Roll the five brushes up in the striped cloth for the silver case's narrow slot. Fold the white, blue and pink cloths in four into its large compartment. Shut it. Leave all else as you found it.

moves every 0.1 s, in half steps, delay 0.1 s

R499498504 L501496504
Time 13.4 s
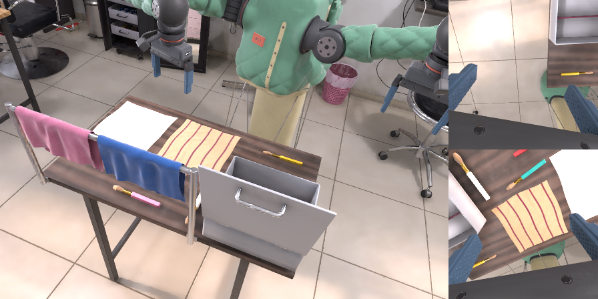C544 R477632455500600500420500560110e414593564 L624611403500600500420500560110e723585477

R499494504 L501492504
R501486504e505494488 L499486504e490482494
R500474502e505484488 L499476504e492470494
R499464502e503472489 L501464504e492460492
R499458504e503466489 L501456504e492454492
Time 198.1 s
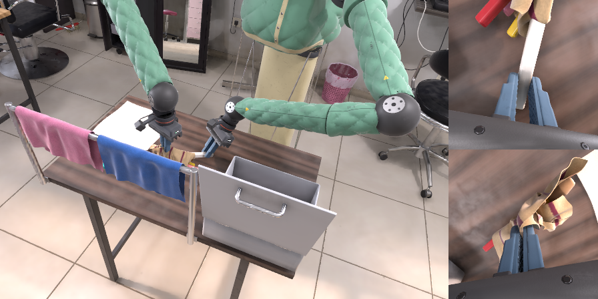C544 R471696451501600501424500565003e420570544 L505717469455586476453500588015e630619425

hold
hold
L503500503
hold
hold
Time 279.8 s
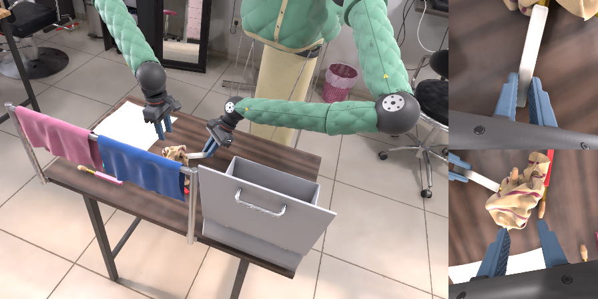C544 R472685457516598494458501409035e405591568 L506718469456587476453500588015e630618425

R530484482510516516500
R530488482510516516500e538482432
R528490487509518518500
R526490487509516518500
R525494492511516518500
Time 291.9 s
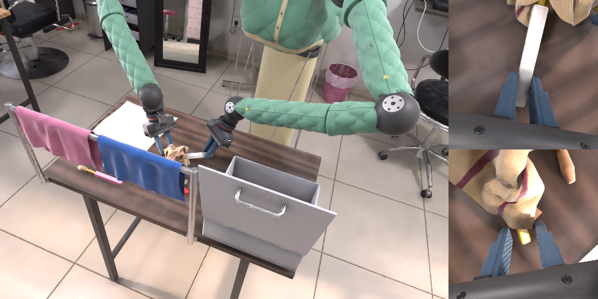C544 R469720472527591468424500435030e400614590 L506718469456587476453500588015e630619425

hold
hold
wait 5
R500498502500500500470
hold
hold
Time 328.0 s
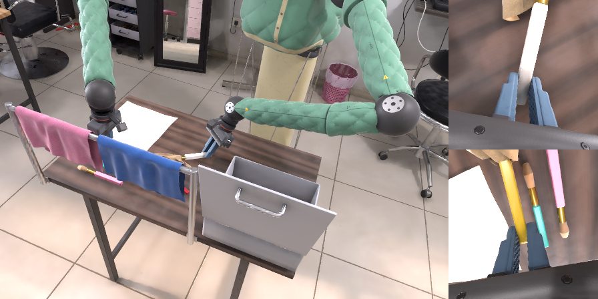C544 R422699453494600504460501408011e406589565 L506718469456587476453500588015e630619425

hold
hold
hold
R497496503
R493494504
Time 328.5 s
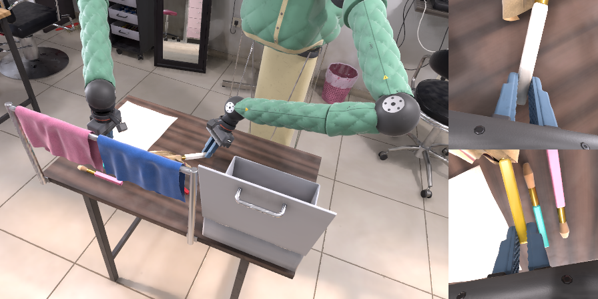C544 R422699453494600504460501408011e406589565 L506718469456587476453500588015e630619425

R488494503
R490494502
hold
hold
hold
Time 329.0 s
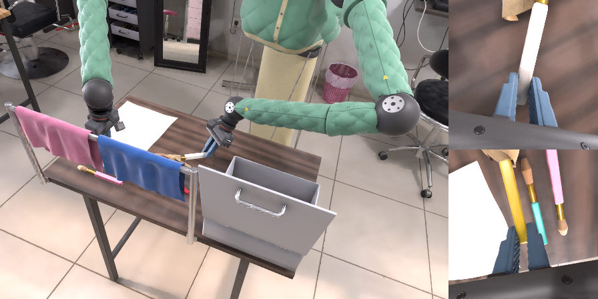C544 R420698453494600504460501408011e406589566 L506718469456587476453500588015e630619425

hold
hold
hold
R494496501
R490494502
R488494503
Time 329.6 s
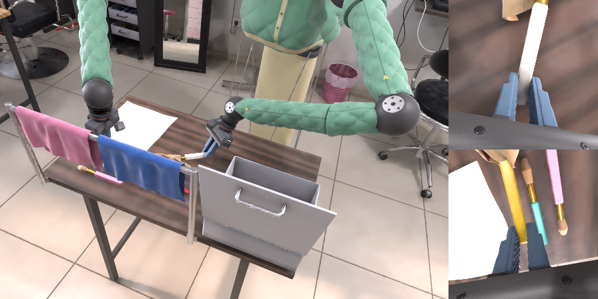C544 R420698453494600504460501408011e406589566 L506718469456586476453500588015e630619425

R490494502
hold
hold
hold
hold
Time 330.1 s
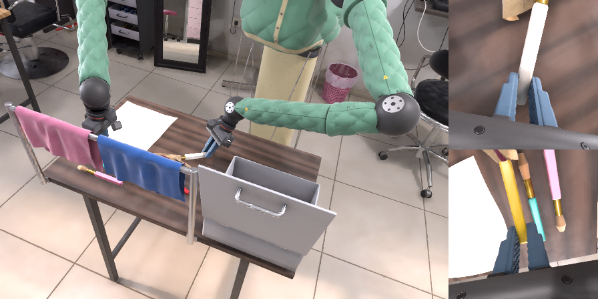C544 R418698454494600504460501408011e405589567 L506718469456587476453500588015e630619425

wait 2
R495496503
R490494502
R490494502
R492494502
hold
R499496502
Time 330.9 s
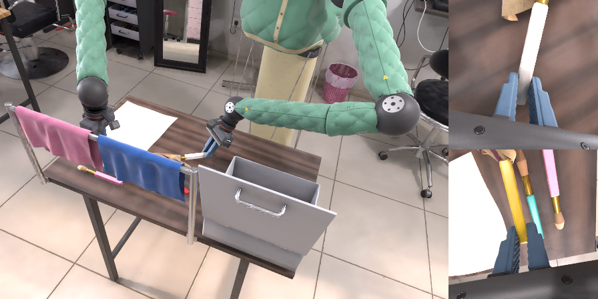C544 R416697454494600504460501408011e405589567 L506718469456587476453500588015e630619425

hold
hold
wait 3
R496496501
R492494502
R490494502
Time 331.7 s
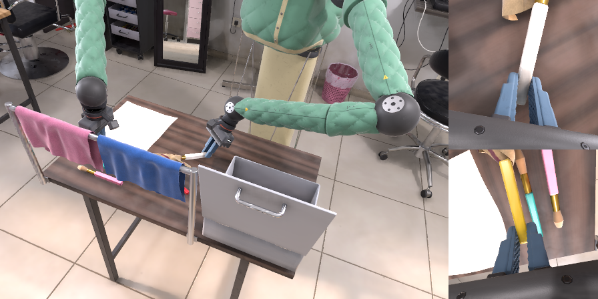C544 R415697454494600504460501408011e405589567 L506718469456587476453500588015e630619425

R492494502
R497496503
hold
hold
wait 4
R496496501
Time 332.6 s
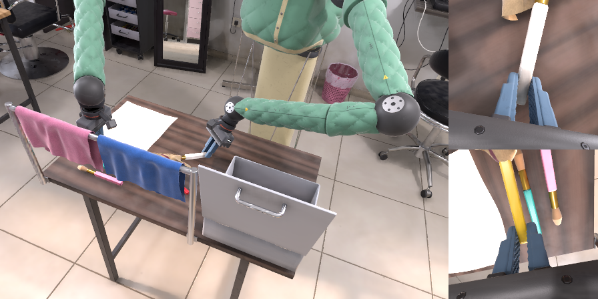C544 R414697454494600504460501408011e405589568 L506718469456587476453500588015e630619425

R492494502
R490494502
R490494502
hold
hold
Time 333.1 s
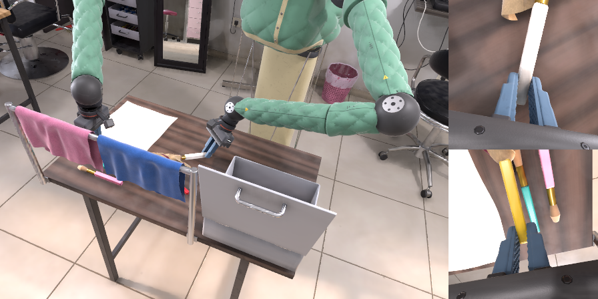C544 R412696454494600504460501408011e405589568 L506718469456587476453500588015e630619425

hold
hold
hold
hold
hold
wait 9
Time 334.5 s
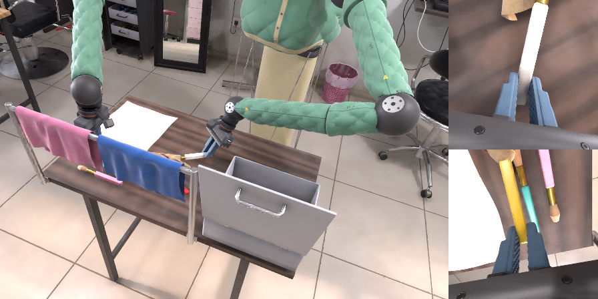C544 R412696454494600504460501408011e405589568 L506718469456587476453500588015e630619425

hold
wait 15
R499496502
R495496503
R493496504
R493496504
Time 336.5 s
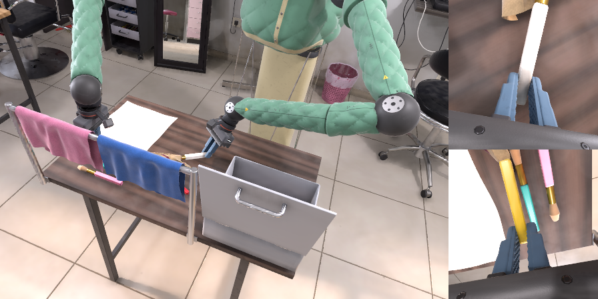C544 R411696454494600504460501408011e405589568 L506718469456587476453500588015e630619425

R493496504
hold
hold
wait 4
R497496505
R493496506
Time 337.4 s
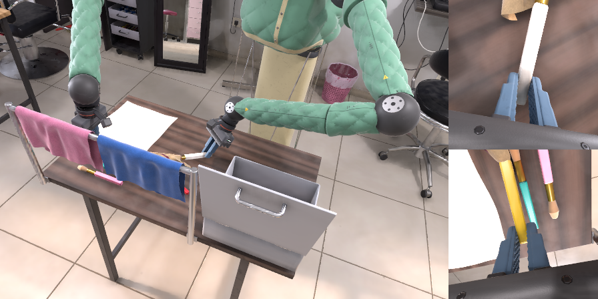C544 R410696454494600504460501408011e404589569 L506718469456587476453500588015e630619425

R491496504e507506488
R491496504
hold
R500496502500498500500
hold
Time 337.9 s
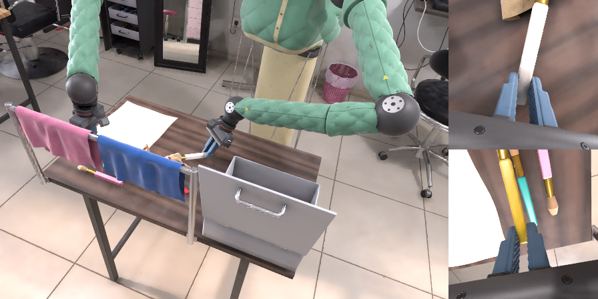C544 R408696455494600504460501408011e404588569 L506718469456587476453500588015e630619425

R500496502498498500500
hold
hold
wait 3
R501496504
hold
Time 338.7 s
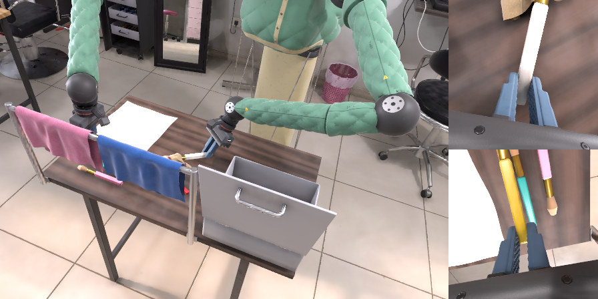C544 R408696455494600503461500408011e404588570 L506718469456587476453500588015e630619425

hold
hold
R499496502
R495496503
R493496506
R493496506
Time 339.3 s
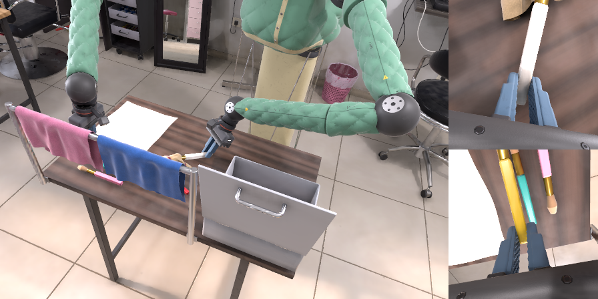C544 R407696455494600503461500408011e404588570 L506718469456587476453500588015e630619425

hold
hold
hold
R499496502
R495496503
R493496504
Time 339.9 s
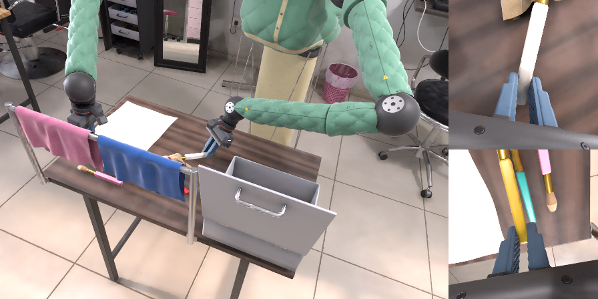C544 R406696456494600503461500408011e403588571 L506718469456587476453500588015e630619425

R493496506
hold
hold
hold
R499496502
R495496503
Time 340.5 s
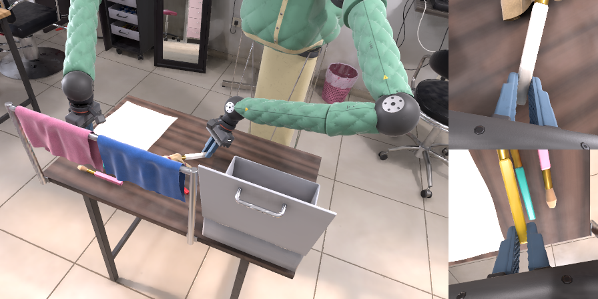C544 R405695456494600503461500408011e403589572 L506718469456587476453500588015e630619425

R493496504
R495496503
R497496503
hold
hold
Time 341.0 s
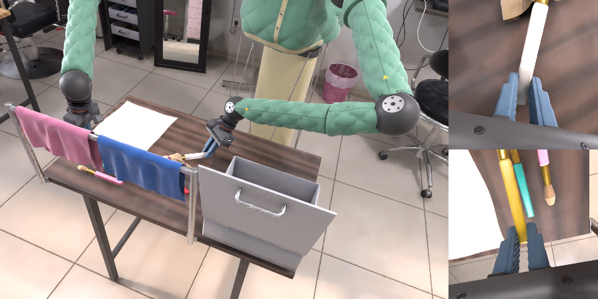C544 R403695457494600503461500408011e403589572 L506718469456587476453500588015e630619425

hold
R499496504
R495496505
R493496504
R493496504
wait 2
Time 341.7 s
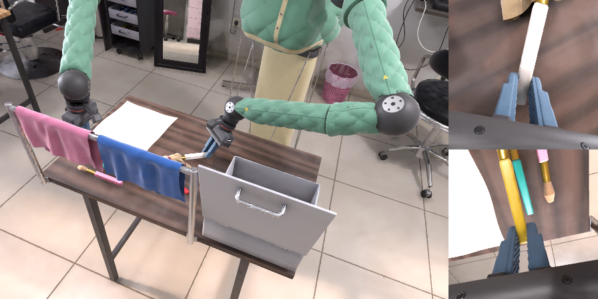C544 R402695457494600503461500408011e402589573 L506718469456587476453500588015e630619425

hold
R499496502
R495496503
R493496506
R493496506
hold
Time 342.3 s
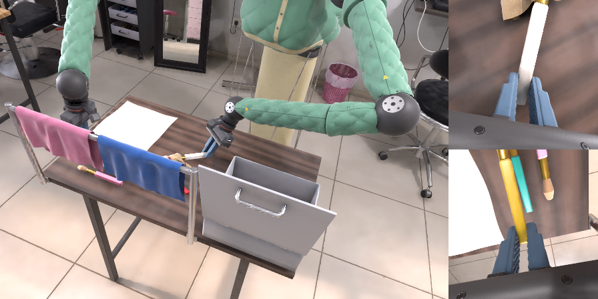C544 R401695458494600503461500408011e402589573 L506718469456587476453500588015e630619425

hold
hold
R502510510497498495500e504518493
R504524517495498487500e501532504
R506540525493498479500e499550519
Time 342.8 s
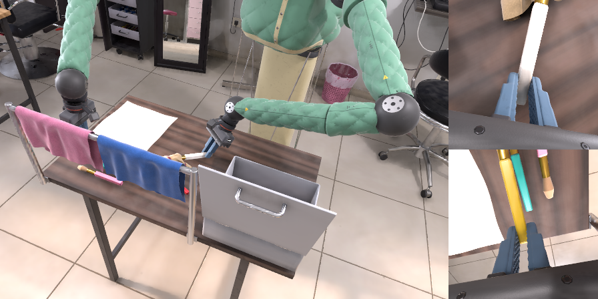C544 R400696458495600502462500408011e402589574 L506718469456587476453500588015e630619425

R510552524489496474500e500562523
R509560520487496474500e503568514
R510564516490496476500
R509560510494498485500
R506556507497500495500
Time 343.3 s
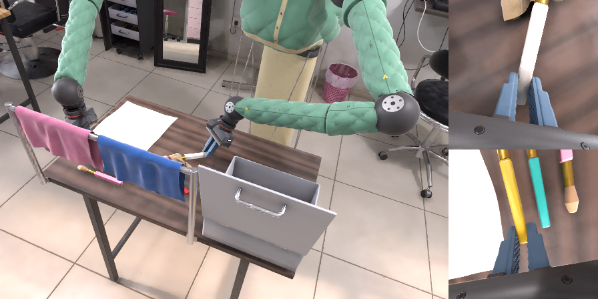C544 R402710463516599494465500406011e400602582 L506718469456587476453500588015e630619425

R503542503
R503530503
R502512501
R502502501
hold
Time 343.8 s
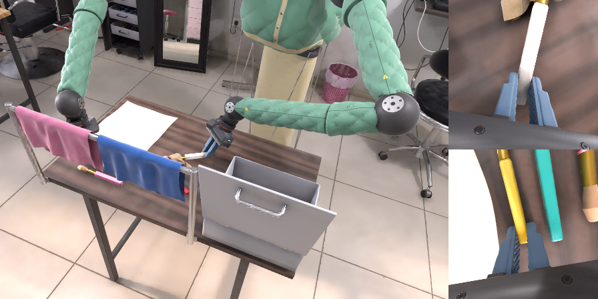C544 R402721464519598493465500406011e402609582 L506718469456587476453500588015e630619425

hold
hold
R502498501500500500519
hold
hold
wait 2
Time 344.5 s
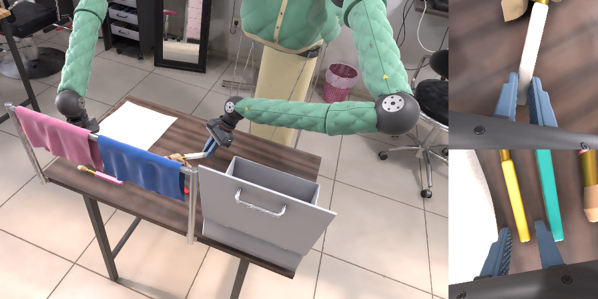C544 R403721465519598493465500406029e402609582 L506718469456587476453500588015e630619425

hold
R502476500e504494484
R506454499e499482490
R514432497498496500500e496474493
R526424495498492500500e497476497
R547418488498488499500e499470490
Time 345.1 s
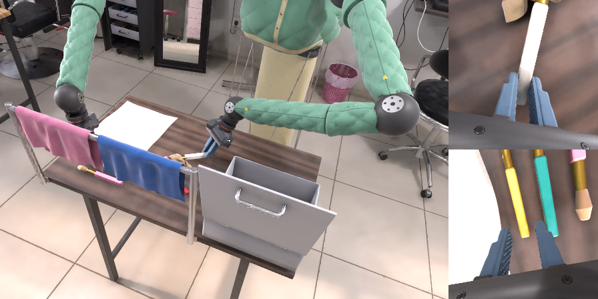C544 R403716464519598493465500406030e400604583 L506718469456587476453500588015e630619425

R570422482498484499500
R587432478496482499500
R595444478495480497500
R597456477495478497500e513492462
R597464477494478500500e514490459
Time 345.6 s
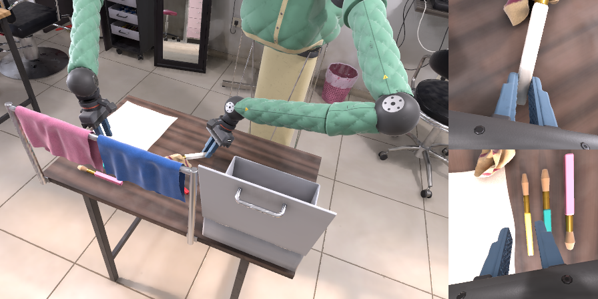C544 R422696459521598492479496402030e399596582 L506718469456587476453500588015e630619425

R594470480494478500500e516502459
R599472483494476500500e518506456
R599478485494476500500e519506454
R595482484494478500500e520506456
R587486486496480499500e522510455
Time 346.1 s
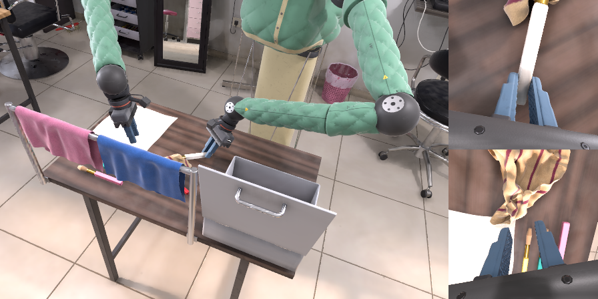C544 R448689454523597491501491400030e402593574 L506718469456587476453500588015e630619425

R576490489496484499500e519512462
R556494494496488499500e518512464
R538496496498492499500
R522496498
hold
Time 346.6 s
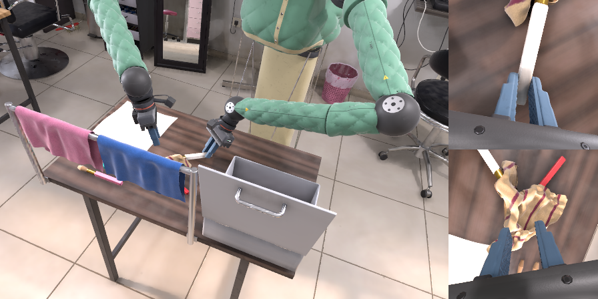C544 R465687451524597491514487402030e405593567 L506718469456587476453500588015e630619425

hold
R499496504
hold
hold
R503500487501506504500
R506504467504516507500
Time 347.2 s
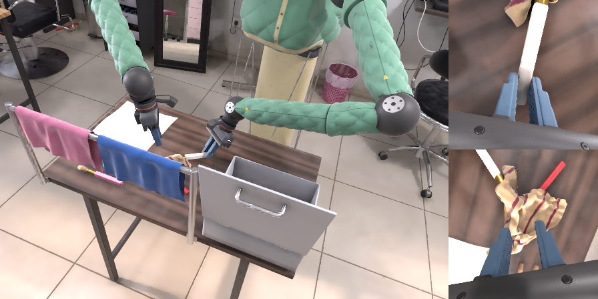C544 R466687451525596491514487402030e406593567 L506718469456587476453500588015e630619425

R510512452507524511500
R511524446510530514500
R511536446510536516500
R510546452510536516500e559520417
R508556459510536516500e562526420
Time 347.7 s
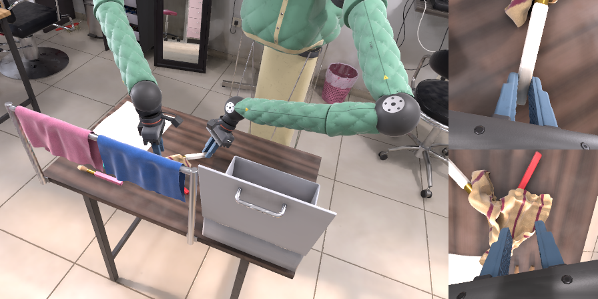C544 R468691440515599493496494400030e414593552 L506718469456587476453500588015e630619425

R507560469510534514500e560534429
R507566478507528513500e555544442
R504564484504520509500e547550459
R504564491e540552469
R503564497e534552479
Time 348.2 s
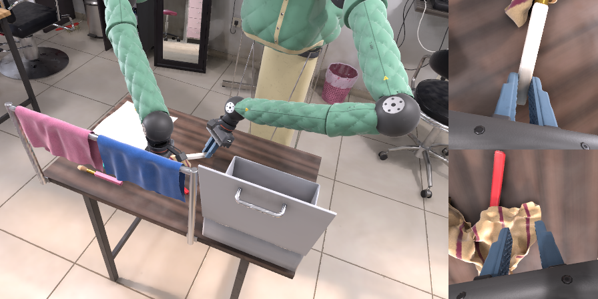C544 R470708430501600500468500405030e427600537 L506718469456587476453500588015e630619425

R502552500e530546480
R500538500
R502518500498500500497
R500504502
hold
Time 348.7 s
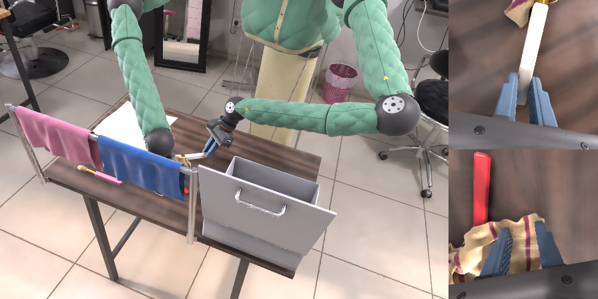C544 R471721428500600500465500406027e431607535 L506718469456587476453500588015e630619425

hold
hold
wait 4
R501500504500500500494
hold
R501500504500500500494
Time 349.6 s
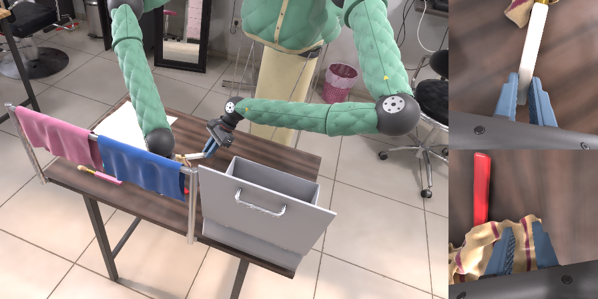C544 R471722428500600500465500406021e431607535 L506718469456587476453500588015e630619425

hold
R501500504500500500494
hold
R499500504500500500497
hold
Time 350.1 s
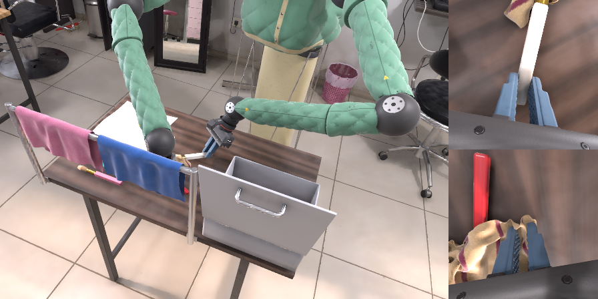C544 R471722428500600500465500406007e431607535 L506718469456587476453500588015e630619425

R501500504502500500497
hold
R501502504500500500500
hold
R501500504500500500497
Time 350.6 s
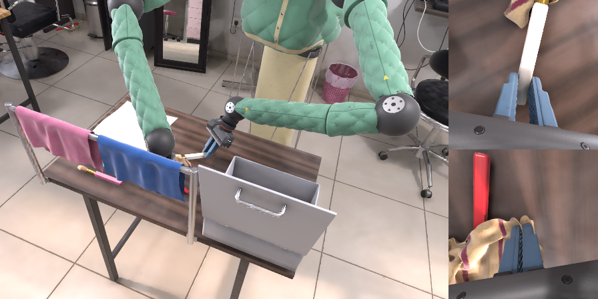C544 R471722428500600500465500406002e431607535 L506718469456587476453500588015e630619425

hold
hold
R501502504500500500504
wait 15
R503468514
R507438521
R504444516
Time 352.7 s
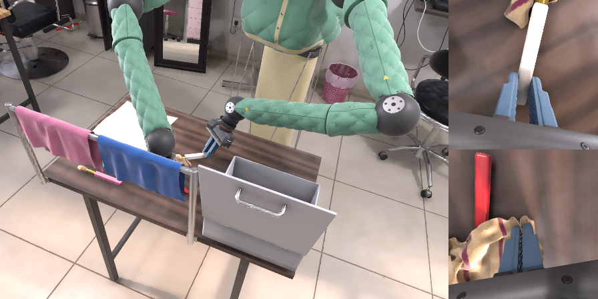C544 R471721429500600500465500406002e431606535 L506718469456587476453500588015e630619425

hold
hold
hold
hold
hold
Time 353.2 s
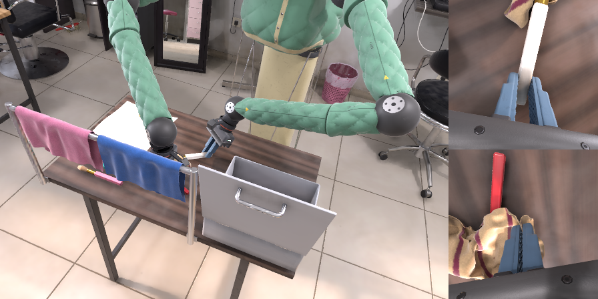C544 R472713431500600500465500406002e428603537 L506718469456587476453500588015e630619425

R499496504
hold
hold
hold
hold
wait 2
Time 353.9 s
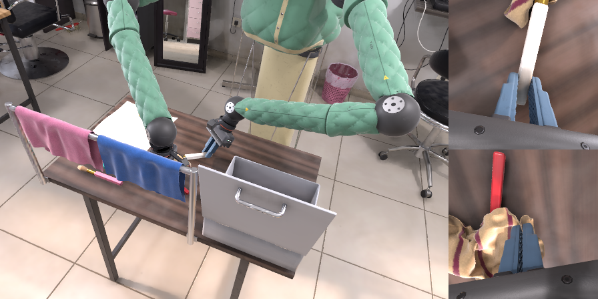C544 R472713431500600500465500406002e428603537 L506718469456587476453500588015e630619425

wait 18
R503486503e510502489 L509490504500504498500
R507476502e509494487 L519480503501510498500
R513464501 L530470503501514498500
R517460504 L536466503501518496500
R518456506 L541464506500522494500
R520458507 L545464505502526493500
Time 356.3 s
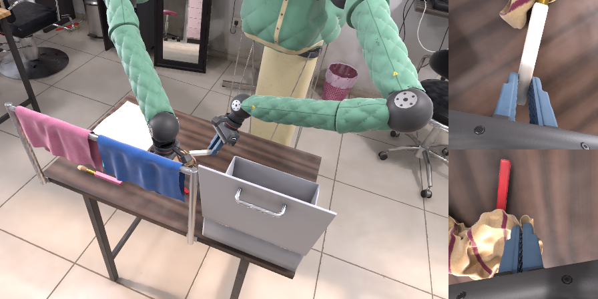C544 R474707431500600500465500406002e427598537 L511713469456588481462500592015e636613423

R521462509 L541466506502528493500e527438491
R521468511 L537470507502528493500
R522478513 L529480509502526491500
R522486515 L525488510502526491500
R523492519e508504492 L517492510500526492500
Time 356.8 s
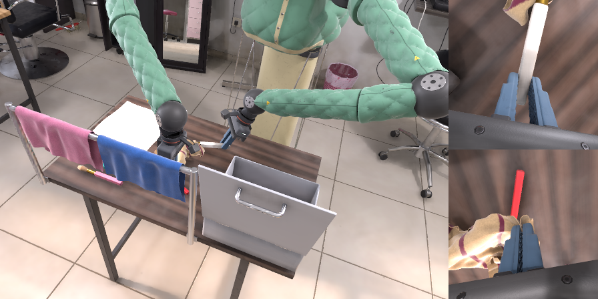C544 R480699433500600500465500406002e426594537 L522705471458590493485501599015e644599422

R524500523e507506494 L513498511500526492500
R528508528e507512494 L511502512499528490500
R527514532e505518497 L511506512499528490500e476484496
R525518533e504518499 L511508512499526490500e485498498
R525522533e504522499 L511510512498526490500e481500499
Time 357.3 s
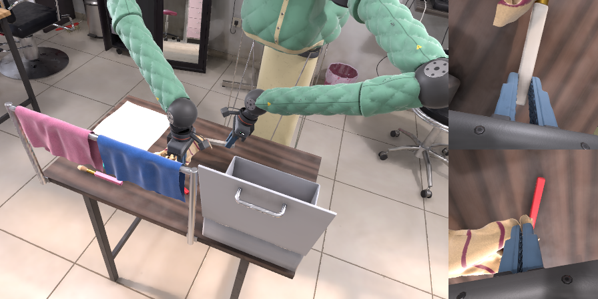C544 R486700438500600500465500406002e426593538 L525705472464593502508501600015e641591420

R522524531e506524499 L509512510498526490500e479504497
R515524525e506526499 L507514511499524490500e484516500
R509526518e507528496 L505518511500520492500e482516501
R505524513e509528496 L503520512499516494500
R502522508e511526493 L501530512
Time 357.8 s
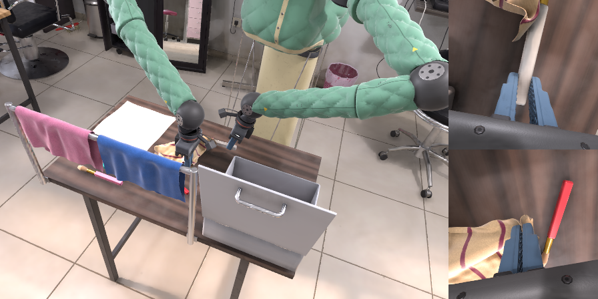C544 R491707445500600500465500406002e425597539 L528709474474596508530500595015e638593420

R501520506e511522493 L499536511
R501516506e509518494 L498534509
R501510504 L498524509
L500514508
R500498502
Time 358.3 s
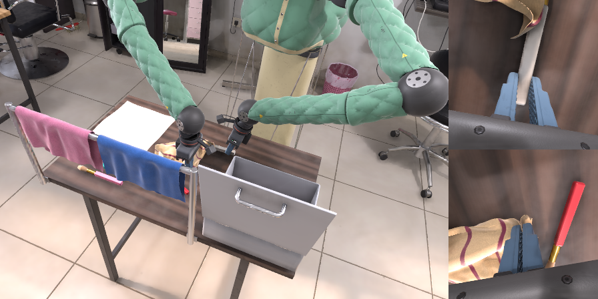C544 R492713447500600500465500406002e426600538 L528718477476597509535500594015e634598420

hold
hold
hold
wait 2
R500496498500500500492
R497496497
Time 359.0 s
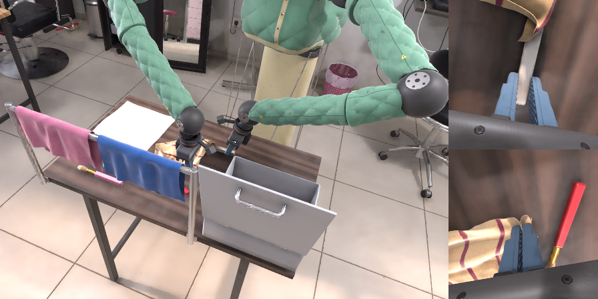C544 R492713446500600500465500406002e426600538 L527719477475596509535500594015e634599421

R497496495
R497498495
hold
R500496500
hold
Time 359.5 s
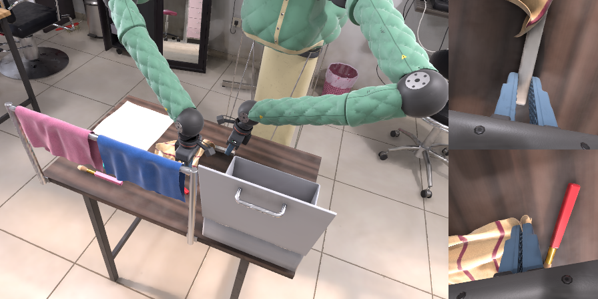C544 R491713445500600501465501406002e427600538 L527719477475596509535500594015e634599421

R500496502
hold
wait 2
R500496498
R499496496
R499496494
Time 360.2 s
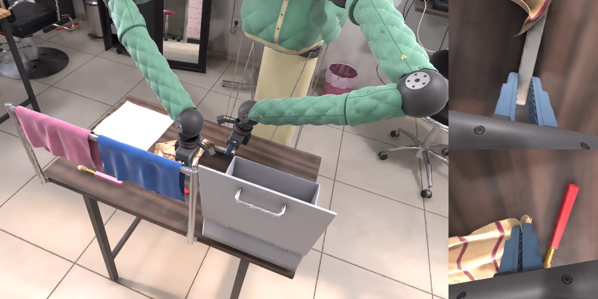C544 R491713444500600501465500406002e427600537 L527719477475596509535500594015e634599421

R497498495
hold
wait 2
L499498504500502498500
hold
hold
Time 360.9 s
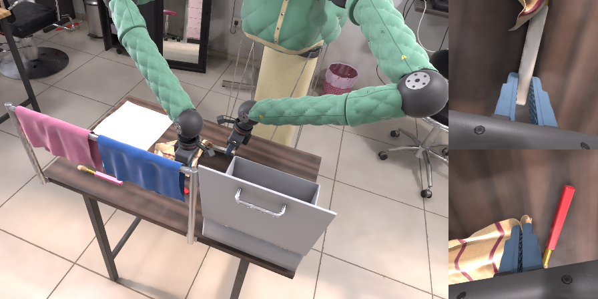C544 R491713443500600501465501406002e427601537 L527719477475596509535500594015e634599421

R498496499
R497496495
R498496492
R498496492
R497496497
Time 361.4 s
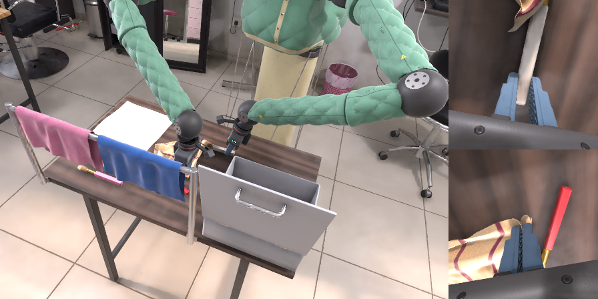C544 R491713442500600501465501406002e428601536 L527719477475596509535500594015e634599420

hold
hold
hold
hold
hold
hold
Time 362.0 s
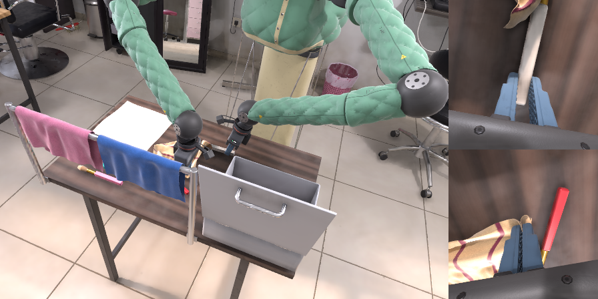C544 R490713442500600501465501406002e428601536 L527719477475597509534500594015e634599420

R498496499
R497496495
R496496493
R496496493
hold
